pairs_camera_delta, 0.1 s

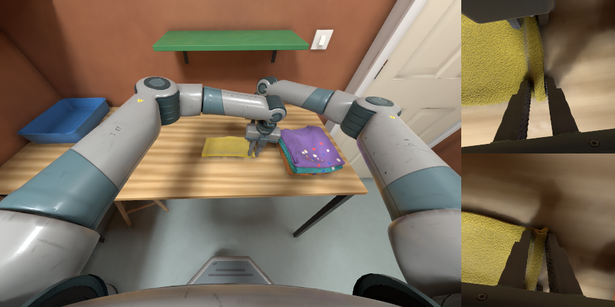R 109 -74 777, -14 73 67, 99 11 9, 22. L 104 -1 714, -13 55 82, 99 11 9, 22. Base. Head 0 49. Camera 555, 0 -66 -75

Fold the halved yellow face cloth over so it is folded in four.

R: position x=-3 y=+2 z=+1 rotation rx=-0.1 ry=+0.1 rz=-0.1 grip=-2 | L: position x=-3 y=+1 z=+2 rotation rx=-0.1 ry=+0.2 rz=+0.0 grip=-2 | base forward=+0 left=+0 turn_left=+0.0 | head pan=-0.1 tilt=+0.0
